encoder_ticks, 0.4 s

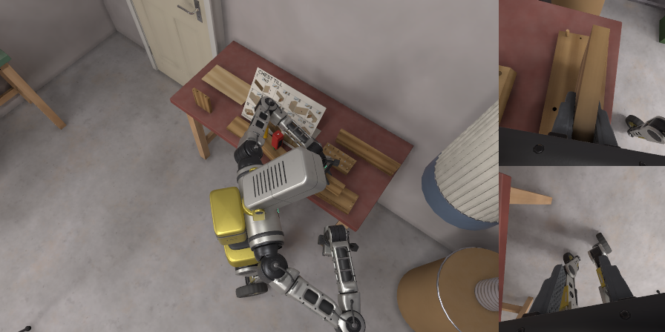R joints 80 49 -82 135 86 -95 -75, 301 -148 211, 0 0 -100, -33 -94 0, 45. L joints 56 64 -80 118 62 -44 7, 429 171 110, 37 -43 -82, -76 -65 0, 18. Torso joints 475. Base. Camera -37 -377 1580, 6 43 -90, 98 -18 -2
2962,2602,1114,3583,3026,967,1197,45,2682,2773,1136,3386,2759,1546,2133,18,475,0,0,2048

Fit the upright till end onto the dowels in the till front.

2962,2602,1114,3583,3026,967,1197,45,2721,2792,1165,3424,2805,1497,2135,0,475,0,0,2048
